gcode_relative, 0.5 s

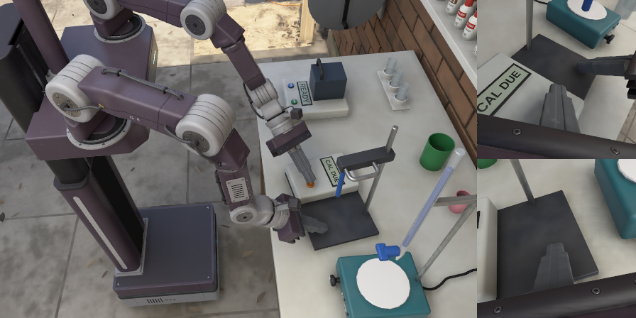R 569 -332 909, 77 6 -64, 7 -100 0, 0. L 556 -205 960, 42 -68 -60, -85 -52 0, 0. Camera 381 -831 1864, -1 62 -79, 100 -6 -6

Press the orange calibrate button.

T1 G91 G1 X-0.3 Y0.1 Z0.2 A0.0 B0.0 C0.0 S0.2
T2 G91 G1 X1.2 Y-1.7 Z-12.8 A0.0 B0.0 C0.0 S0.2
